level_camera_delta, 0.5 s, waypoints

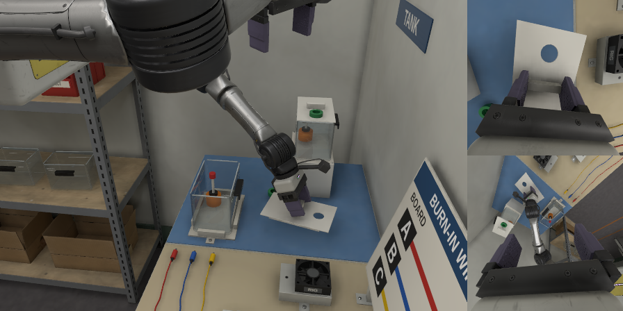R 80 156 683, 1 99 15, -78 11 -62, 94. L 171 651 837, 39 91 -17, -42 0 -91, 55. Camera 750, -1 51 86, 100 2 0

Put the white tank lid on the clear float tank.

R500500500 L446415523499561501490
